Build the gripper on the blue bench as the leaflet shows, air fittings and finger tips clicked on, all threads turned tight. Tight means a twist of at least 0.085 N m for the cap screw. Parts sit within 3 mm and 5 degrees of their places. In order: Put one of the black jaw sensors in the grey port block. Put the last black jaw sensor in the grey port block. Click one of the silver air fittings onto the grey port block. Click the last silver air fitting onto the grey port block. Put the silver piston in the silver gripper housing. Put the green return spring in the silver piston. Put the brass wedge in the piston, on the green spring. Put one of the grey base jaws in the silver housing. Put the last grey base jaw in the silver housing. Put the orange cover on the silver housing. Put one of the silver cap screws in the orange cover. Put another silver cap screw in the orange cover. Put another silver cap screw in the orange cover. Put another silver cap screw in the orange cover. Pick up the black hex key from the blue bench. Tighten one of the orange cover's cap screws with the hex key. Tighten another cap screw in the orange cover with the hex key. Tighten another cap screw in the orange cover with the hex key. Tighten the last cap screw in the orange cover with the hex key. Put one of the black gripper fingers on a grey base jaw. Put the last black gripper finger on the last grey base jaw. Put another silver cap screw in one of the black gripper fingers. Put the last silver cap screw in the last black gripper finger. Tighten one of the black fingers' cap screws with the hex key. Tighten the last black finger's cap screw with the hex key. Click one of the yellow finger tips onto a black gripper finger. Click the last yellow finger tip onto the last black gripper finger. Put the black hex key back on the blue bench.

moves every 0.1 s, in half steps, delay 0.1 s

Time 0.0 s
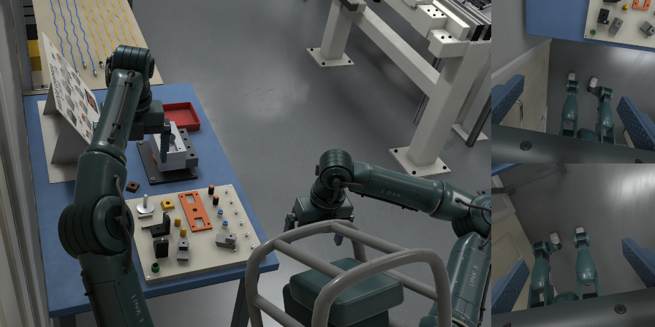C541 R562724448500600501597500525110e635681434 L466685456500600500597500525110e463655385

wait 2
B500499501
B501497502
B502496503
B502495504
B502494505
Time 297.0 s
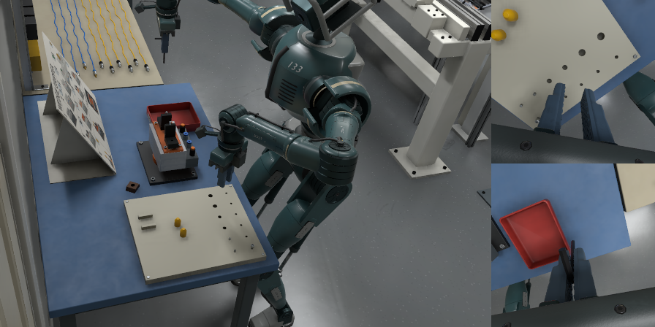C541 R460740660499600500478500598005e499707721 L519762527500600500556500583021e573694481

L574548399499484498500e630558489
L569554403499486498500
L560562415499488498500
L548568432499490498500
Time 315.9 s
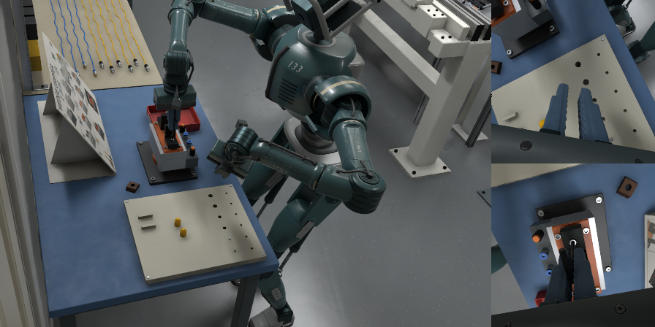C541 R476751572499600500408499461005e478688647 L514754532484588545591531473014e592709478

R500494500500400500500
R500500500500390500500e497510499
R499500498498386501500
R502500499500386500500
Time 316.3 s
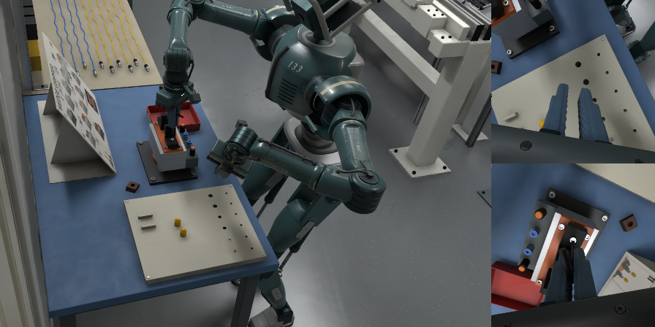C541 R476749572499600500454499411005e478690647 L514754532484588545591531473014e592709478

R500500500500386500500
R500500500500386500500
R500500500500386500500
R500500500500386500500
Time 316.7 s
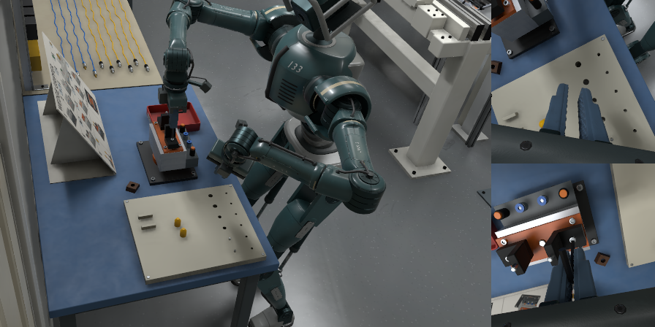C541 R476749572499600500538500408005e477693647 L514754532484588545591531473014e592709478

R500500500500386500500
R500500500500386500500
R500500500497388499500e498506501
R501500502499388498500
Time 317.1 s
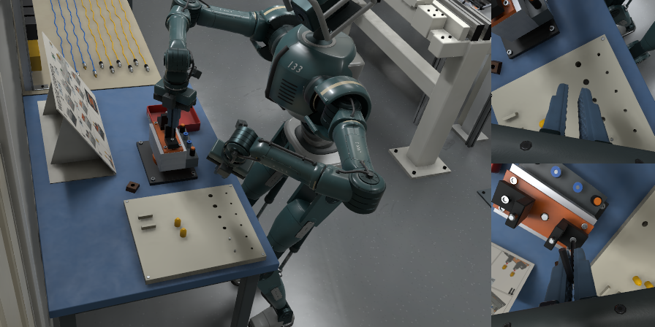C541 R476749571499600500595501470005e476696647 L514754532484588545591531473014e592709478

R501500502500386500500
R500500500500384500500
R500500500500384500500
R500500500498386501500
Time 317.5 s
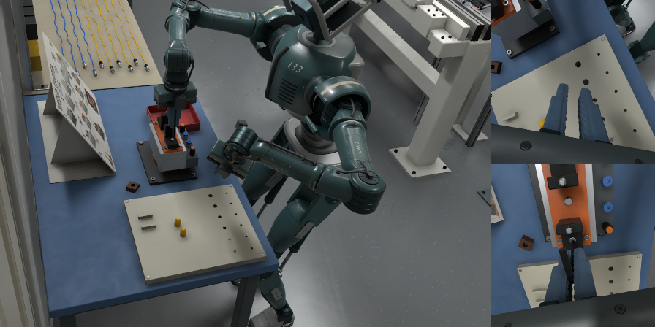C541 R476749572499600500584501554005e476698647 L514754532484588545591531473014e592709478

R500500500498386501500
R498500501500388500500
R498500501500386500500
R500500500500386500500e500500500
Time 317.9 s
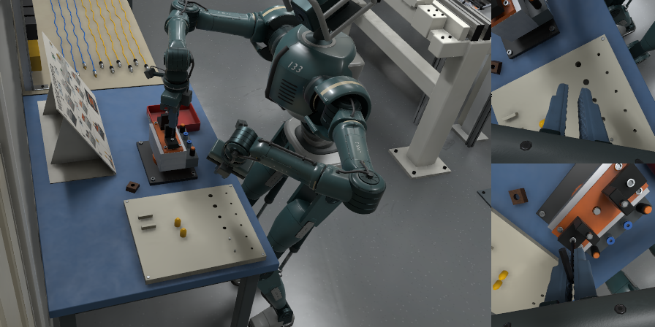C541 R476749572499600499514501599005e475700647 L514754532484588545591531473014e592709478

R500500500501386502500
R502500499500384500500
R502500499500394500500
R498500501500436500500
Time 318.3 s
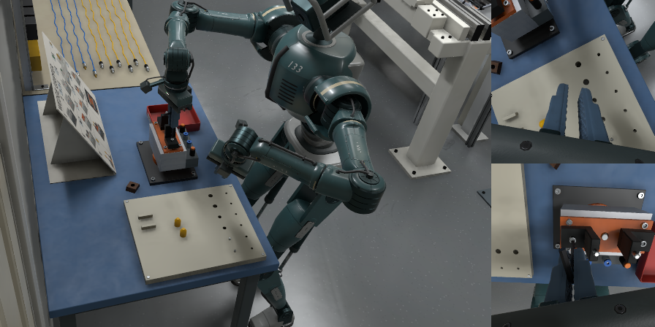C541 R476749572499600500433500574005e475701647 L514754532484588545591531473014e592709478

R498500501500478500500
hold
hold
R500504500
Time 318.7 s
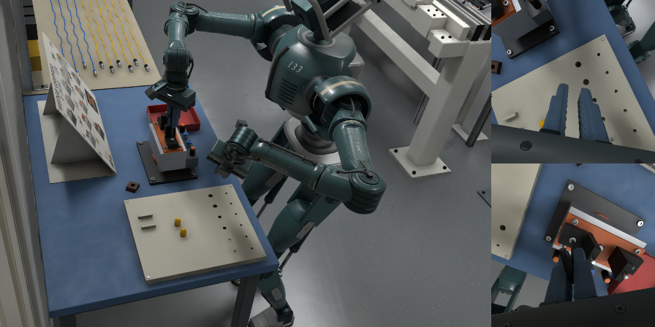C541 R476749572499600500414500551005e475702647 L514754532484588545591531473014e592709478

R499508498
R499512498
R500514500500508500500
R501512502500546500500
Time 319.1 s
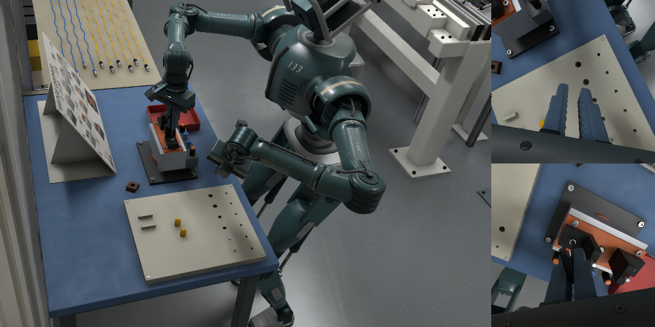C541 R476751572499600500414500552005e475703647 L514754532484588545591531473014e592709478

R501512502500586500500
R502512499502606499500
R502512499501610497500
R502512499499610498500
